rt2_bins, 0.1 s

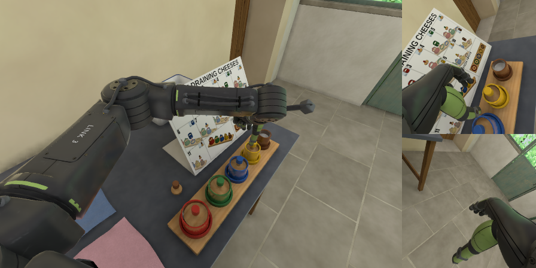R 157 -569 190, 0 0 -100, 100 0 0, 96, tips 15 -12 123, 21 106 124, 4 106 125, -13 107 122, -28 104 102. L 552 7 152, 1 -1 -100, -93 -36 -1, 53, tips 15 -12 125, 24 -79 126, 7 -80 125, -10 -41 66, -22 -39 59. Base. Head 18 45. Camera 98 23 576, 67 22 -71, 31 -95 0

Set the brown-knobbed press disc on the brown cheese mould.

0 128 128 128 128 128 128 0 128 128 128 128 128 128 128 128 128 128 128 128 128 128 128 115 138 129 128 128 136 125 128 129 128 128 126 127 127 126 128 128 129 129 128 128 128 128 128 128 128 128
